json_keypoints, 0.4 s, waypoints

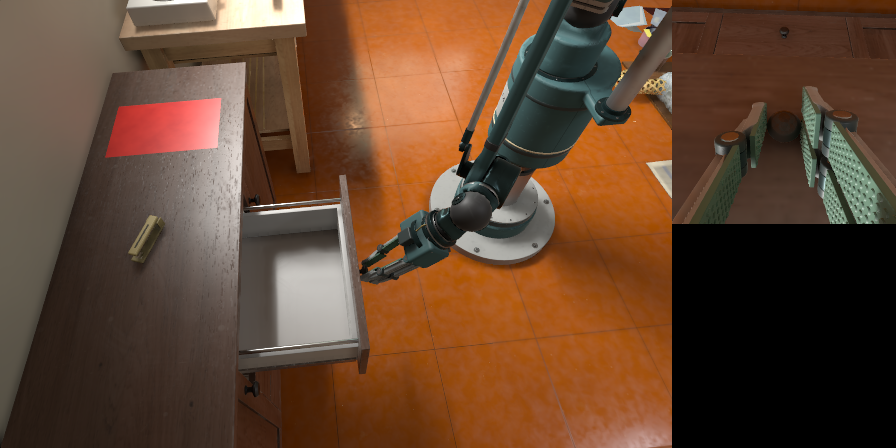R 668 549 667, 65 0 -76, -1 100 0, 34. Camera 782 995 1617, -3 -53 -85, -100 10 -2
{"arm": {"points": [590.3, 549.1, 758.7, 668.3, 522.2, 667.4, 668.0, 576.6, 667.3]}}

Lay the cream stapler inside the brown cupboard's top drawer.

{"arm": {"points": [584.8, 545.7, 780.6, 662.7, 488.9, 689.5, 662.4, 601.9, 688.9]}}
